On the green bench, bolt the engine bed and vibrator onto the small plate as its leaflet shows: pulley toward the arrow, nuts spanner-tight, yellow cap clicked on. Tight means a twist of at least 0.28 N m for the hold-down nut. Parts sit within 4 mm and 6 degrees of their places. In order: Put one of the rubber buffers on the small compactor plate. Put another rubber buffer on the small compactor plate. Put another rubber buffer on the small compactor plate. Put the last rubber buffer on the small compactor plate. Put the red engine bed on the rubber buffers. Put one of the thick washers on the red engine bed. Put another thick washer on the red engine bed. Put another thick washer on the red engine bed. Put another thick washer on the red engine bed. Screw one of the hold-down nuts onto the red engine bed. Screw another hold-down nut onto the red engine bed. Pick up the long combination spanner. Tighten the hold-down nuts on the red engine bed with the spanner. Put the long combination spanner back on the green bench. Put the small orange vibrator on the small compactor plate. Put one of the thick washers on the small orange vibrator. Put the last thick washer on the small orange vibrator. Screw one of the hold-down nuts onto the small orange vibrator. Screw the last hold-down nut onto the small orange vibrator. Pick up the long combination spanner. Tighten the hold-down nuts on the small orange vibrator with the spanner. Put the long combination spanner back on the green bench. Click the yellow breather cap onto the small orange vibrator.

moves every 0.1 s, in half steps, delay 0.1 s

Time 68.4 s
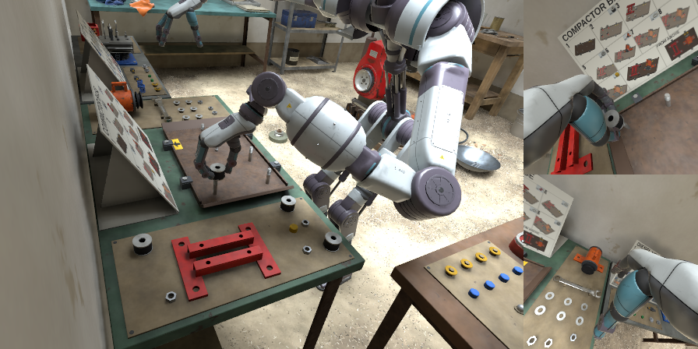C535 R431587585500600500405500469119t521486652i530630654m506630655e519539691 L484626434500600499591500543033t522473653i533418654m509421654e609610405

L498502508
L498502503
L499504502
L500506500
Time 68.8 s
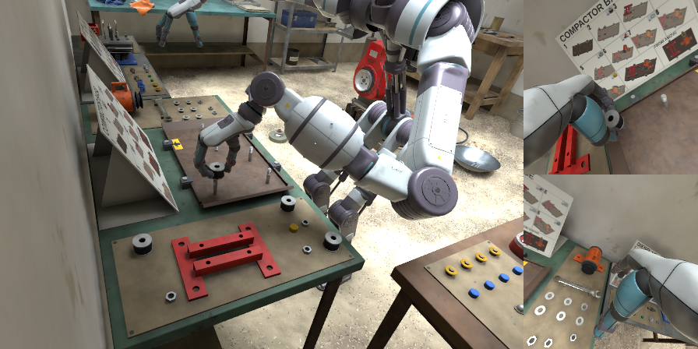C535 R431587585500600500405500469119t521486652i530630654m506630655e519539691 L483627436500600499590500543033t522473653i533418654m509421654e608610406

L500506500
L500508500
L502510501
L502512501
